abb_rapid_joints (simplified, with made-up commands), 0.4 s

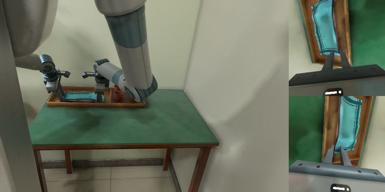R joints 21 20 -31 79 20 -63 122, 672 -230 35, 43 7 -90, 90 -12 42, 24. L joints 50 8 -88 62 -146 51 -24, 689 -26 37, 41 -15 -90, -90 5 -42, 24. Torso joints 945. Base. Camera -385 -221 591, 86 -23 -45, -21 -97 9
T_ROB_R: MoveAbsJ [21.4,20.1,-31.3,78.5,20.4,-63.1,122.0], v10, fine, tool0;
T_ROB_R: g_MoveTo 23.8;
T_ROB_L: MoveAbsJ [50.2,7.9,-87.8,62.1,-146.1,50.9,-24.3], v10, fine, tool0;
T_ROB_L: g_MoveTo 23.9;
Set_torso [944.7];
Set_base [0.0,0.0,0.0];

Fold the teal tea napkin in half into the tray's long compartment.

T_ROB_R: MoveAbsJ [21.4,20.1,-31.3,78.6,20.4,-63.2,122.1], v10, fine, tool0;
T_ROB_L: MoveAbsJ [50.3,7.8,-87.8,61.8,-145.9,50.9,-24.5], v10, fine, tool0;
Set_base [-0.1,0.0,0.0];
